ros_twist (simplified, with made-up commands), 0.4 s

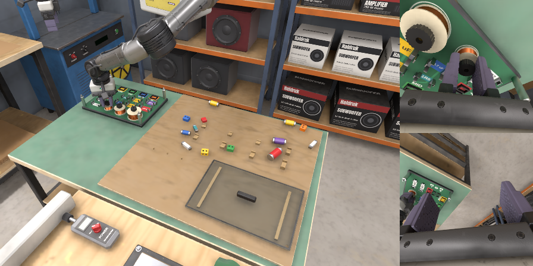R 420 -360 297, 0 1 -100, -57 -82 -1, 94. L 471 -12 49, 0 0 -100, 73 -68 0, 23. Base. Camera 1029 918 744, -60 -46 -66, -60 80 0

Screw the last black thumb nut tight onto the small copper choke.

right_twist: {linear: {x: 0.000, y: 0.000, z: 0.000}, angular: {x: 0.00, y: 0.00, z: 0.00}}
right_gripper: {position: 0.094}
left_twist: {linear: {x: 0.000, y: 0.000, z: 0.000}, angular: {x: 0.00, y: 0.00, z: -2.09}}
left_gripper: {position: 0.000}
cmd_vel: {linear: {x: 0.000, y: 0.000}, angular: {z: 0.000}}
